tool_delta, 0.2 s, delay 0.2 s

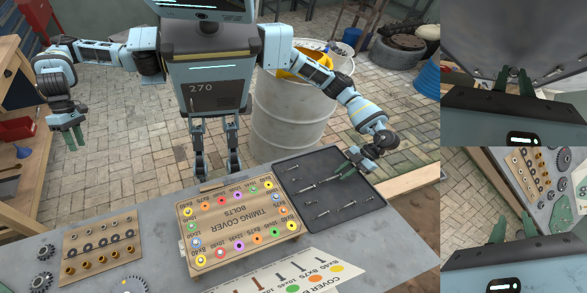R -514 571 494, 5 90 -42, -7 -42 -90, 33. L 487 788 497, -57 79 -21, 32 -2 -95, 23. Base. Camera 838, -2 77 64, 100 2 0

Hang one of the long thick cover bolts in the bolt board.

R500500500 L445501452498508531477 B500500500
